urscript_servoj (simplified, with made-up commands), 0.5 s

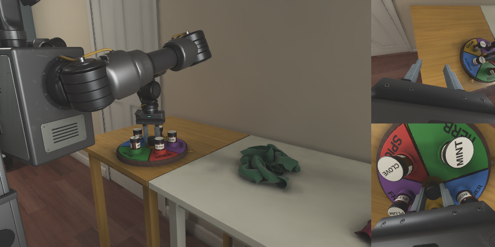R joints 103 14 -110 110 -71 6 160, 467 -100 873, 1 -1 -100, -42 91 -1, 34. L joints 117 58 -107 129 -54 -8 -54, 529 254 1026, 53 -37 -77, -57 -82 0, 55. Torso joints 674. Camera -319 -765 1237, 81 51 -28, 53 -85 -2
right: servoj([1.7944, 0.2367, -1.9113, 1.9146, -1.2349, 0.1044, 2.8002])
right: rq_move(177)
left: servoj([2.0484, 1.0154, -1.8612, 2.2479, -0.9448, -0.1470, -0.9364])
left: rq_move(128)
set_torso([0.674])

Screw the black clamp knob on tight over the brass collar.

right: servoj([1.7929, 0.2419, -1.9097, 1.9134, -1.2303, 0.1077, 2.7860])
right: rq_move(142)
